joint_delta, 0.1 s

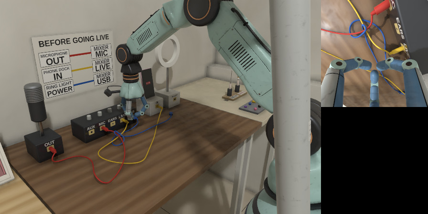R joints -2 28 84 -1 57 60, 533 23 77, -2 0 -100, 54 -84 -1, 12, tips 0 -15 131, 11 7 130, -12 7 130. Torso joints 157. Base. Camera -166 620 493, 63 -68 -38, -73 -68 0

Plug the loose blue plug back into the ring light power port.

R519499521505478624505t500498501i503502502m497501502 B500500500
